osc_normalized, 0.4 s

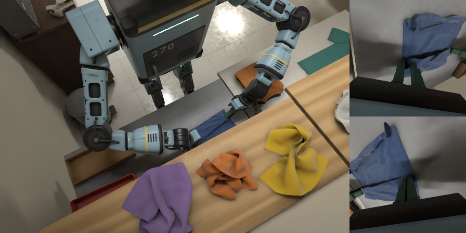R 389 -73 23, 1 34 -94, 0 -94 -34, 2. L 349 147 21, -1 -54 -84, -1 -84 54, 16. Base. Camera 610 -234 1045, -35 13 -93, 47 88 -6

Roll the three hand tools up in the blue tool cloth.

[0.000, 0.000, 0.000, 0.000, 0.000, 0.000, 0.94, 0.001, 0.000, -0.013, 0.000, 0.000, 0.000, 0.83, 0.000, 0.000, 0.000]
